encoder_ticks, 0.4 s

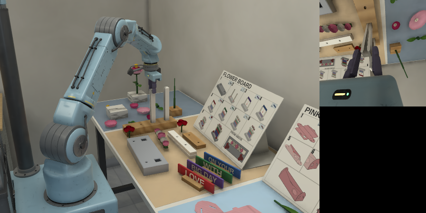R joints -40 40 3 75 -24 76 22, 510 396 198, 0 0 -100, 1 100 0, 29. Torso joints 455. Base. Camera -44 -934 663, 38 85 -36, 91 -41 -1
1594,2502,2078,2906,1780,2915,2298,29,455,0,0,2048

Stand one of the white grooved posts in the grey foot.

1598,2514,2079,2933,1795,2866,2313,29,455,0,0,2048
